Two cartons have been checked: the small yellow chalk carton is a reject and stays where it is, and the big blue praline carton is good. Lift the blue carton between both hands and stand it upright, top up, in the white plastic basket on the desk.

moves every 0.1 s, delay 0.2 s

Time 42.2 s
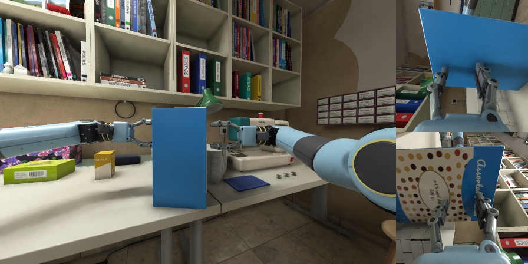C501 R509504364400500503500400499060e557510283 L464504365599503511498600492058e370511290 E523501

R493499499 L508499499
R492499498 L508498499
R491499498 L507499499
L507499499
R491499498
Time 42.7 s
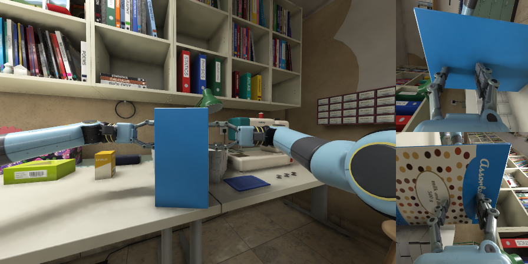C501 R507504365400500504500400499061e556511283 L467504366599504510497600492059e372516291 E523501

hold
hold
R492497498 L507497498
R492496497 L507496498
R492493496 L507493497
R492490495 L507490497
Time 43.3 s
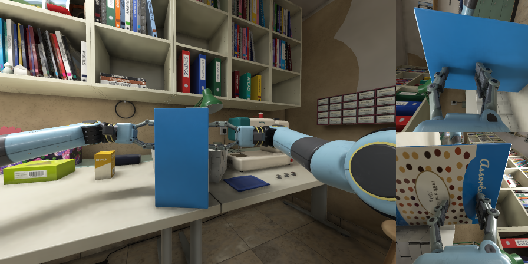C501 R507504365400500504500400499061e556511283 L467504365599503510497600492059e373516291 E523501

R493486495 L507486496
R493482496 L508482497
R493476496 L508477497
R493472495 L508472497
R493468496 L507468497
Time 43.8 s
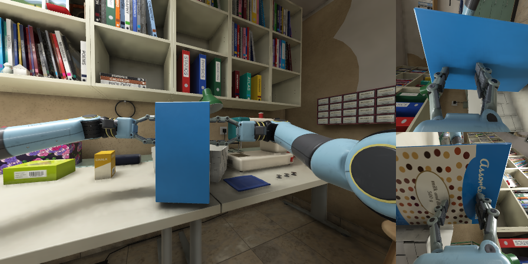C501 R508499364400500504500400500061e556511283 L468499365599504510497600492059e372513292 E523501

R493465496 L507465497
R493462497 L507463498
R493461498 L507462499
R492463498 L506465499
R492467497 L506469499
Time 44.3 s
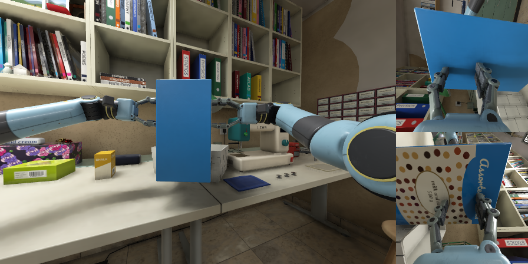C501 R509484363400500504500400500061e557506285 L468483364599505509496600492059e372509295 E523501

R492472497 L506474499
R493477498 L507478499
R493483498 L506484499
R492488497 L506489499
R492492497 L506493499499499499496
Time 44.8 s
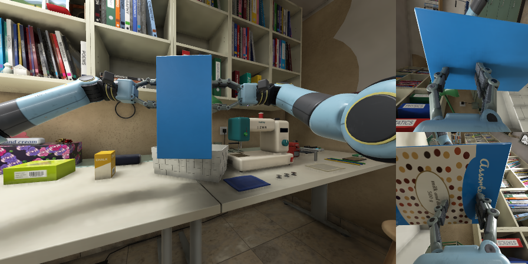C501 R509469363400500504500400500061e558496286 L469469364599504509496600492059e377509301 E523501

L506496499500499499508
hold
L505499499
hold
hold
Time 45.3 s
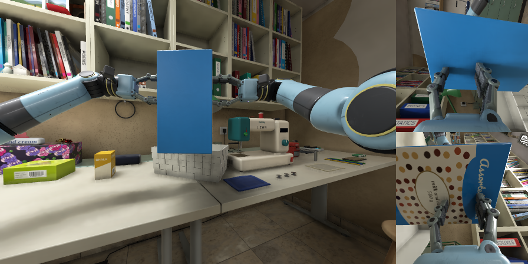C501 R509467363400500504500400500061e558495287 L469466364599504509497600492059e379510303 E523501

R492496499 L507497501
R493495501502500500500 L508496503501500499500
R495494503504502501500 L510495505503500498500
R497493505505504501500 L511494507505499498500
R499491507506505501500 L513492509506499499500
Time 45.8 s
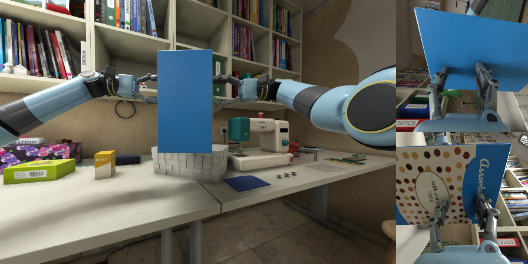C501 R509466364400500505500400499061e559493287 L469466365600504509497600493059e381511305 E523501

R501490510508506501500 L514491512507500499500
R503490513509507502500 L516491516508501498500
R503490516509508502500 L517492519508501497500
R503490517509509501500 L516492522508500497500
R502492518508509501500 L515493525508500498500
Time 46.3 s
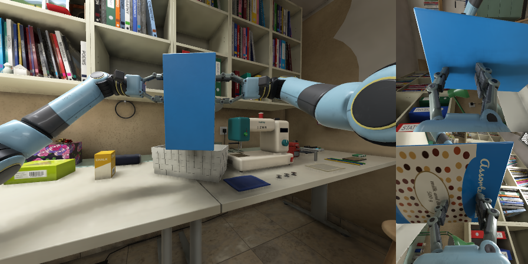C501 R513464368401498513500401488061e561492287 L473463370600503508497600503059e394516314 E523501

R501493519508510501500 L514495527507500498500
R501495520507511501500 L514496529506501498500
R499496521507511501500 L513497531505502497500
R499497521506511501500 L513497531505502497500
R498498520505511501500 L513498529504501497500
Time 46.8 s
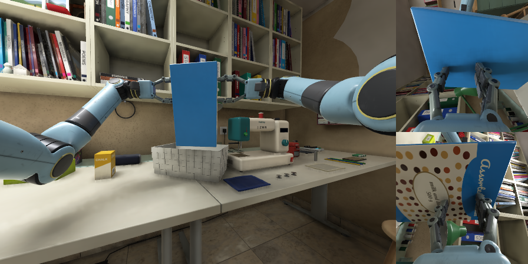C501 R518461379405494531497404473061e562489287 L478461385600499505499598519059e411514324 E523501

R497498518505509501500 L512497526503501498500
R496498515505507500500 L511497521503500498500
R495497512504505500500 L510497516502499498500
R494497508503504500500 L508497510501498498500
R493497505 L507496506501497498500
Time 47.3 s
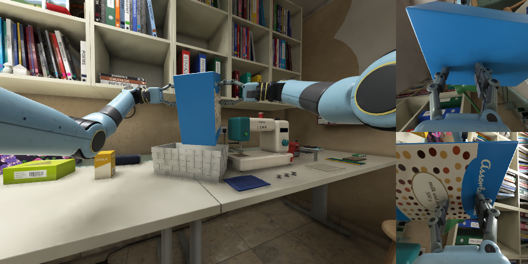C501 R520461389411490545493406466060e562488287 L481461400600497502502597526059e425503331 E523501

R493497502501501500500
hold
hold
R493498500501500500497
hold
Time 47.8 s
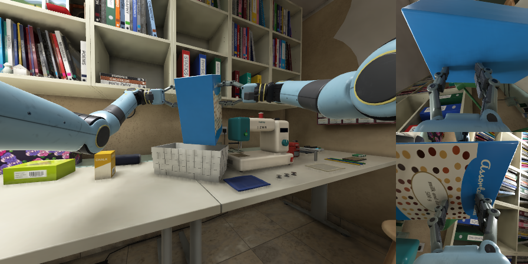C501 R521461392413490549491407464060e562485287 L482461405600496506503596528058e426502332 E523501

hold
R493498499501501500500 L506498498
R493500499 L507499498500500498500
R493503499502501500500 L507503499501499498500
R493507499502502500500 L507506498501498498500
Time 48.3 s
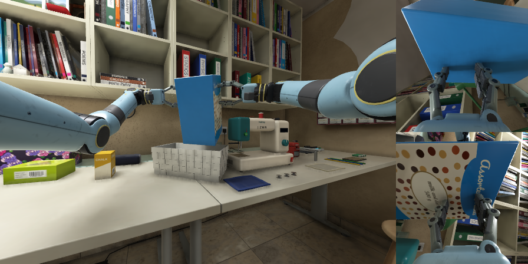C501 R521461392414490549490407463059e561486287 L482461405600496506503596529058e426502332 E523501

R493511500 L507511499501496497500
R493515500 L507514499500496498500
R493518501 L506517499499496498500
R494518502 L507517499499495498500
R494519504500500501500 L507518501498495499500
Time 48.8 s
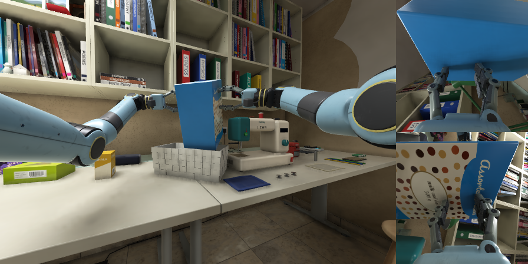C501 R521467392415489551489408463059e561494286 L482467406599494511503595530058e424509329 E523501

R495519505498501502500 L508518502497496499500
R496520507497503503500 L509519504495498500500
R496520509497504504500 L510520506495499500500
R496520509497504504500 L510519507495500501500
R496519509496504504500 L510518507494500501500
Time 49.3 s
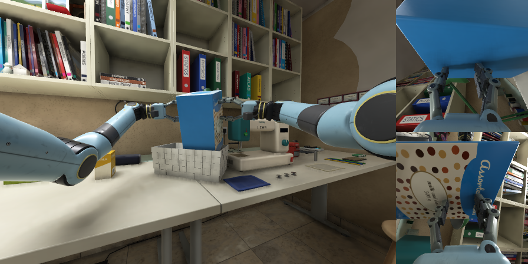C501 R523478395416489553490407466059e561497286 L483479408598495520500596526058e422517326 E523501

R496518508495505505500 L510516506493501501500
R496517508495506505500 L510515506492501501500
R496517507494506505500 L510515506492500501500
R496515507494505505500 L510514505492500501500
R496514507494505505500 L510513505492501501500
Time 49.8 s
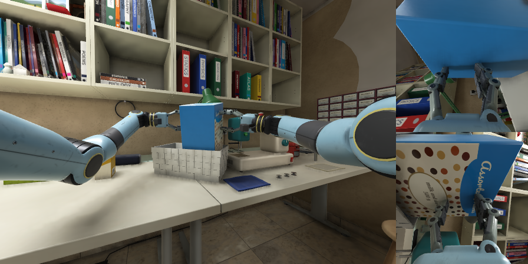C501 R524490400422487562496403475059e560502285 L485490413598501521495599516058e425517327 E523501

R496513507495505505500 L510511505493501501500
R496511506495505504500 L509509505494500501500
R495509505496504503500 L509508505494500501500
R495507505496504502500 L509506504495500500500
R495506506497503502500 L509505503495500500500
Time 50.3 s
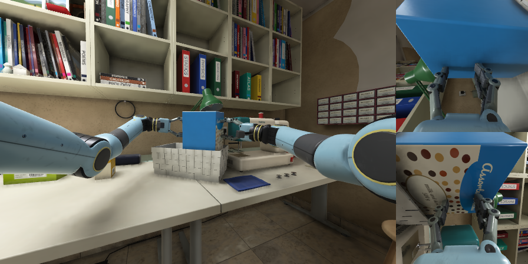C501 R526498403430488570502401486058e558508284 L486498417597508521491599504058e429514329 E523501

R495505505497502502500 L509503503496500500500
R495504504497502502500 L509502502496501500500
R494504503498502501500 L509502501
R494503502 L508501500
hold
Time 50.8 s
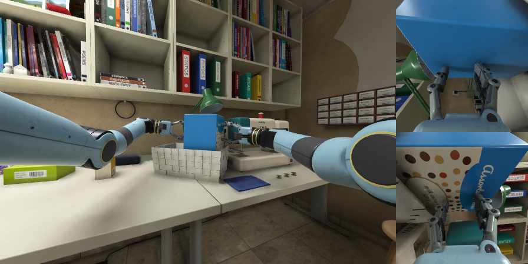C501 R527502406434490575506401492058e557508284 L488502420597512521489599496058e432509331 E523501

R494502501499500500500 L508500499499500500500
hold
L508499499499501500500
hold
hold
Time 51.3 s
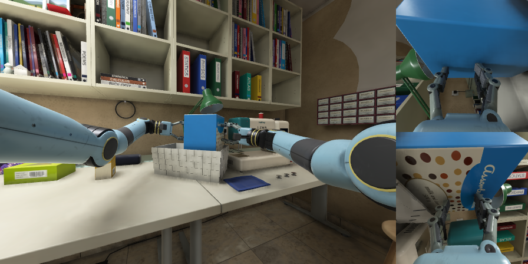C501 R528502407436489576507401492058e557509284 L488502421597512521489599495058e432509331 E523501

R495501500499500499521 L504499499498500501516
R497500499 L500498499497500501500
R502496495 L495497499494499503500
R509492491 L488496499491498506500
R516489486 L483498499488496509500
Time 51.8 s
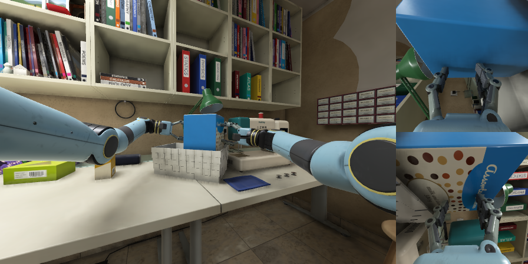C501 R527503407436490576506400493073e556510283 L487503421597513520488599493068e432507331 E523501

R519485483 L480500498485494511500
R519483481 L479501495483492513500
R517483482 L477502492481490514500
R513488486 L474504488481488515500
R508492491 L472505486481486514500
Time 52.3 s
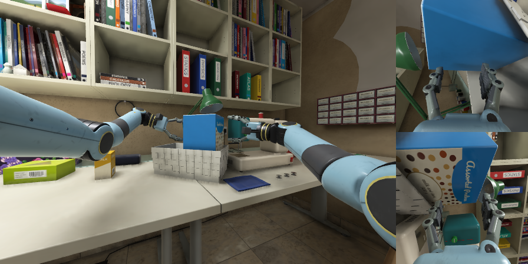C501 R535497400436491577506400493082e558521279 L479502420591534523473591469078e429505331 E523501

R504495495 L469508483481485513500
R501497498 L467512481482485512500
L469517481483484511500
L473520482484485509500
L480521485487487507500
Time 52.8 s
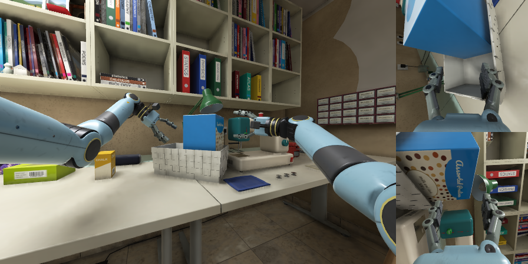C501 R539493395436491576506400493082e559524278 L463506413572564527467566433078e421509329 E523501

L486519488490490506500
L492515492494493504500
L497511496497495502500
L499506498498498501500
hold
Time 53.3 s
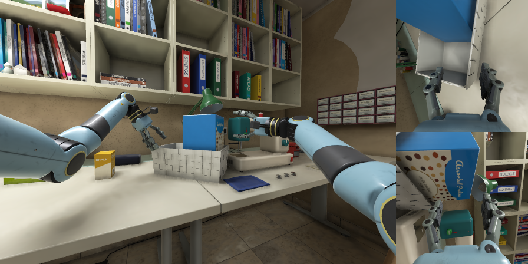C501 R539493395436491576506400493082e559524278 L453516406557578527477546414078e415516325 E523501

hold
hold
R500497499 L500500500
R500494499e501493500 L501501500e500498498
R500490499e501488499 Le500496496
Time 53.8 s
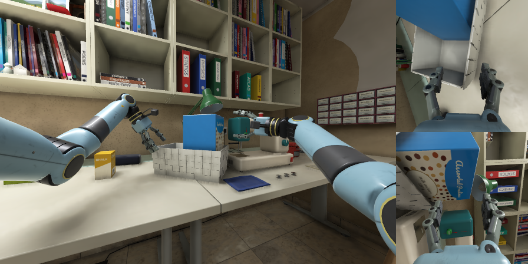C501 R539493395436491576506400493082e559524278 L453518406556579526478544413078e415516324 E523501

R500486499e501484499 Le500493495
R500486499e501482499 Le499493494
R500483499e501479498 Le499491493
R500481499e501476498 Le500489493
R500480499e501474498 Le500488492
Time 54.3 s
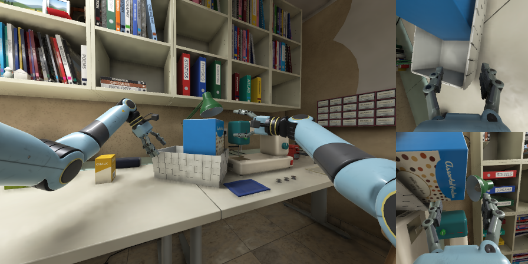C501 R539492396436491576506400493082e559522277 L453523406556579526478544413078e415518323 E523501

R500480500e501472498 Le500487492
R500479499e501472498 Le500486492
R500479499e501471498 Le501486492
R500480499e501472498 Le501485493
R500480500e501473499 Le501486494
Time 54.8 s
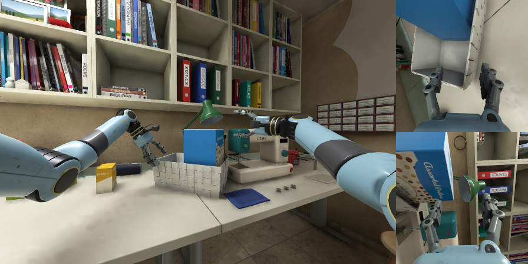C501 R539492396436490576506400493082e560520277 L454535407556579526478544413078e416523320 E523501

R500482500e501475499 L499499500e501487494
R500484500e501477499 Le501488495
R500485499e501480499 Le501489496
R500488499e501484499 L500499499e501492496
R500492500e501488500 L500498499e501494497
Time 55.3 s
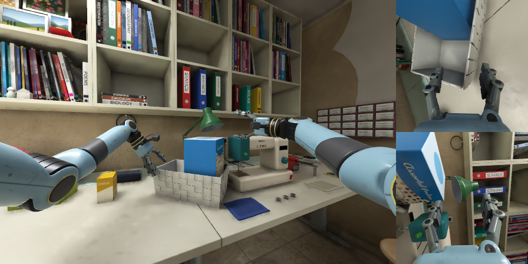C501 R539493397436491576506400493082e561516277 L454545407556579526478544413078e417525317 E523501

R500495500e501492500 Le500496498
hold
hold
hold
hold
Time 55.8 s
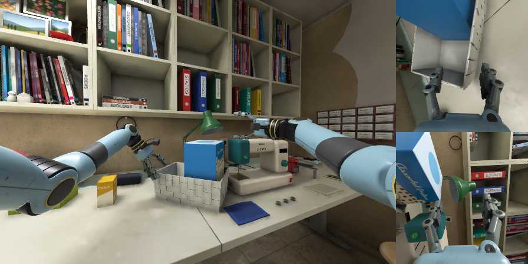C501 R540494397436491576506400493082e561515277 L454549407556579526478544413078e417526316 E523501

L501499499499500502468
L503500499497501503500
L505502500495501505500
L505503500492502507500
L507504500490503509500
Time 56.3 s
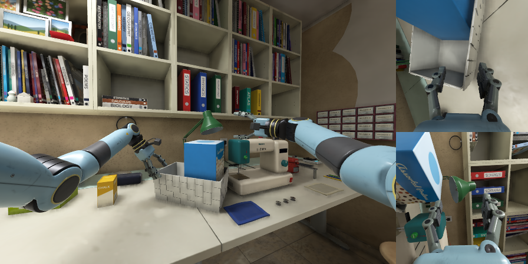C501 R540494397436491576506400493082e561515277 L454549407553581523476541412062e419526317 E523501

L508504499490503510500
L508506499491502509500
L506508499493502507500
L505511499496501505500
L503512499498500503500
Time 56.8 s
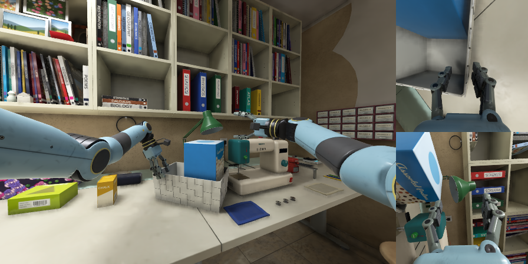C501 R540494397436491576506400493082e561515277 L458553407541591506467521408046e431514325 E523501

L502511500
L501509500
L501507500
L501504500
L501501500
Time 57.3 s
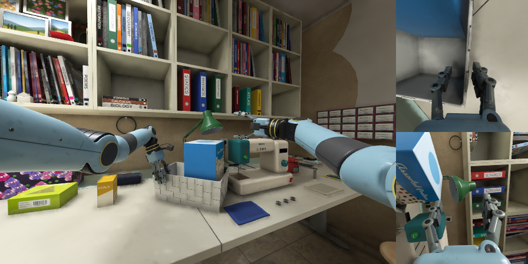C501 R540494397436491576506400493082e561515277 L460559407537593503466517408046e435511326 E523501

hold
hold
L500499499500500500460
L500499499500500500460
L500499500500500500460
L499499500500500500465
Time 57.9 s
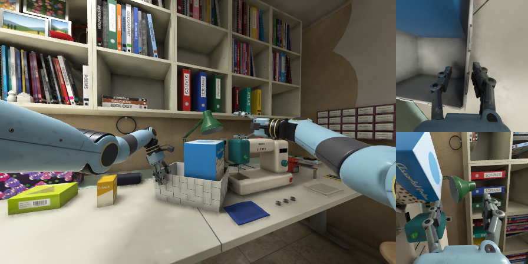C501 R540494397436491576506400493082e561515277 L460560407537593503466517408044e435512326 E523501

hold
hold
hold
hold
hold
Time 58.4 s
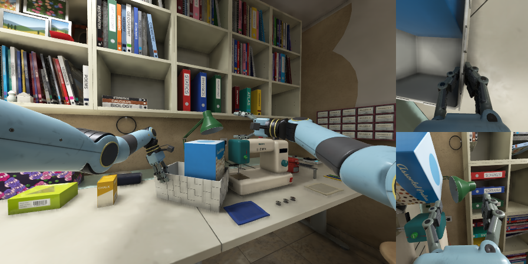C501 R540494397436491576506400493082e561515277 L460560407537593503465517408004e435511326 E523501

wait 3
L500499499
L500499497
L499498493500497500500
L498498488500496500500
R500499499 L496498483500494500500
L495498477500493500500
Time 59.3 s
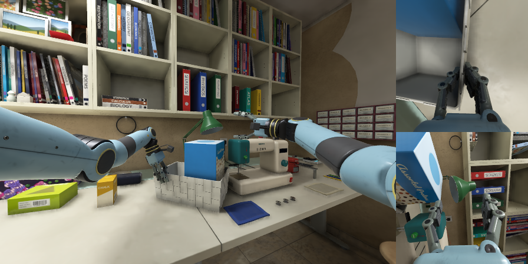C501 R540494397436491576506400493082e561515277 L460560406537593504467517407004e434515324 E523501

L495499472500492500500
L495499468500491500500
L495499464499489500500
L495499462499489499500
L496499461499489499500
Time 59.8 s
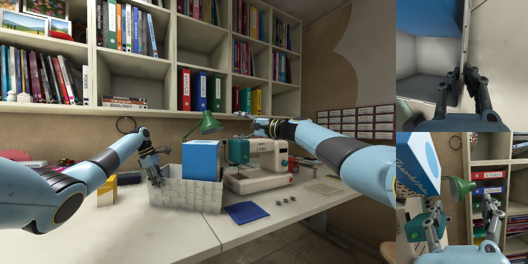C501 R540494397436491576506400493082e561515277 L458560394536593510481518404004e424533314 E523501

L497499461499489499500
L498499461500489500500
L499499461499488500500
L500499461499488499500
L500499462500488499500
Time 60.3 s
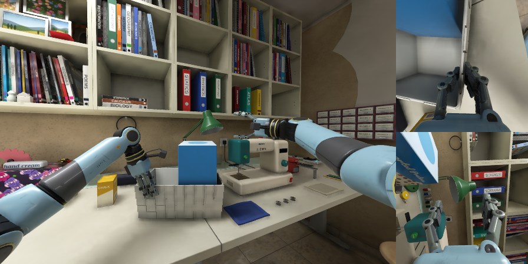C501 R540494397436491576506400493082e561515277 L456560374533593519503519402005e408544299 E523501

L500500463499488500500
L501500466499489500500
L502500470499490500500
L502500475499492499500
L501500480500494499500
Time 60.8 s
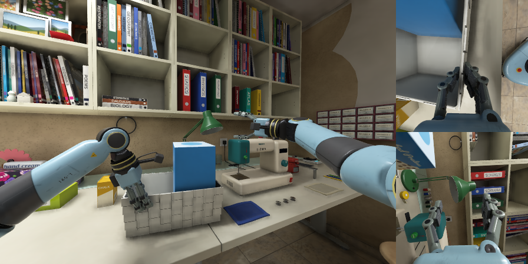C501 R540494397436491576506400493082e561515277 L456560353527593526528518406005e396546287 E523501

L501500486500496500500
L501500490499497500500
hold
hold
hold
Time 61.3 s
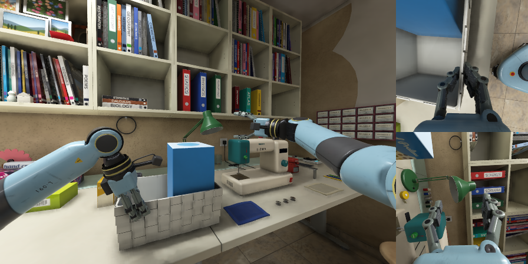C501 R540494397436491576506400493082e561515277 L457560344525592528538518409004e392547282 E523501

R500499500500500500522 L499500499500500500540
L499500499500500500540
L500500500500500500540
L500499500500500500540
L500499500500500500540
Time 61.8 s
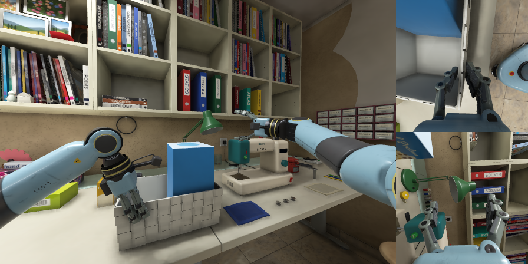C501 R540494397436491576506400493102e561515277 L457560344525593528537517409024e391546282 E523501

L500499500500500500540
L500500500500500500540
L500500500500500500531
hold
hold
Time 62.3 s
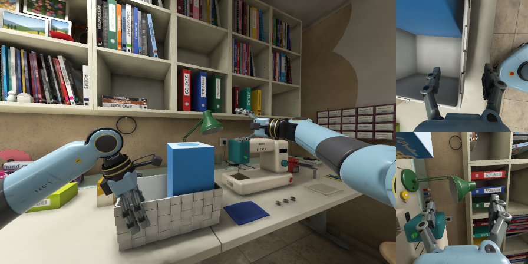C501 R540494397436491576506400493104e561515277 L457560344526593528537517409087e392546282 E523501

L500497499
L500494499
L499490499
L499485499501500501500
L498477499502500501500
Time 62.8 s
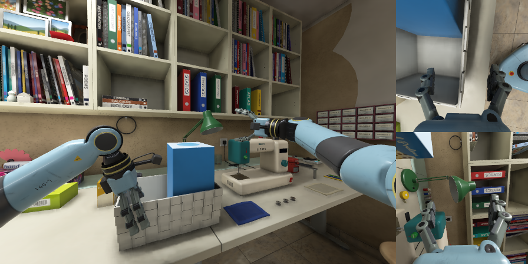C501 R540494397436491576506400493104e561515277 L457558344526593528537517409104e391546282 E523501

L497469500504500501500
L496463501507501502500
L495458502510501503500
L494455503512502504500
L494454505513502504500
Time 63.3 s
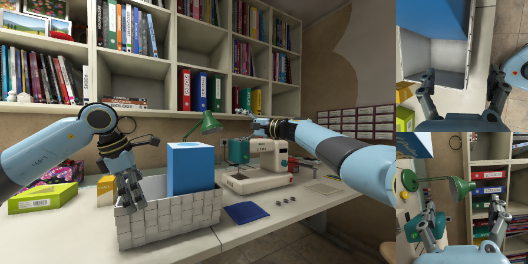C501 R540494397436491576506400493104e561515277 L455545344524591534537524410104e388539289 E523501

L494457505513501504500
L495462504511501504500
L496470503509501503500
L497480502506501502500
L498489501504501501500
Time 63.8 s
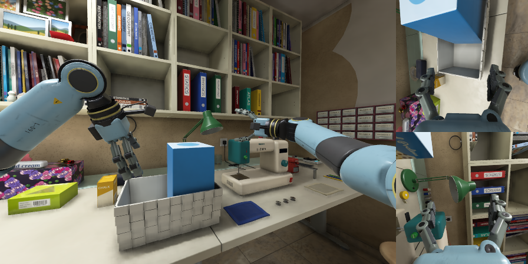C501 R540494397436491576506400493104e561515277 L452520347518582554531547417104e386528297 E523501

L500495500
hold
hold
hold
hold
hold
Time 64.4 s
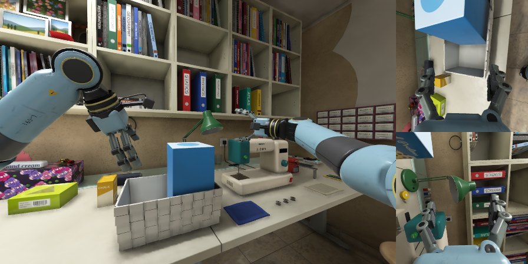C501 R540494397436491576506400493104e561515277 L452516347518580558530551420104e386525299 E523501

hold
hold
hold
hold
hold
L500499500
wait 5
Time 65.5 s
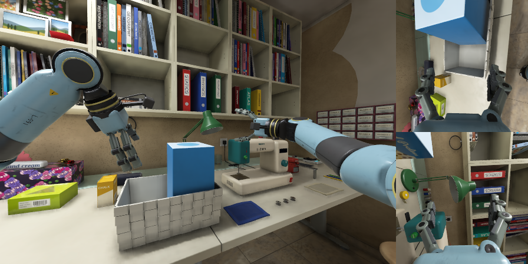C501 R540494397436491576506400493104e561515277 L452516347518580558530551420104e386526299 E523501

done
